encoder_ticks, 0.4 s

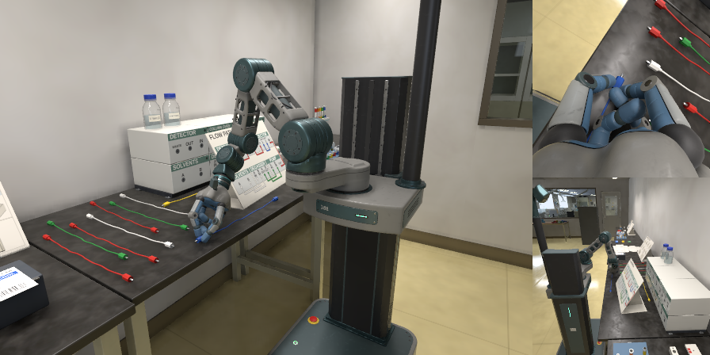R joints 22 79 42 131 -43 18 12, 393 -308 811, 68 11 -72, -11 -96 -25, 0, tips 0 -26 160, 5 0 150, 0 -13 138, 23 0 99. Torso joints 577. Base. Camera 1008 367 1250, -78 -55 -29, -57 82 -2
2295,2946,2525,3541,1554,2256,2181,0,0,-26,160,5,0,150,0,-13,138,23,0,99,577,0,0,2048

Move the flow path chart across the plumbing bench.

2291,2946,2529,3540,1560,2249,2178,0,0,-19,151,-9,0,139,0,-4,146,23,0,99,577,0,0,2048
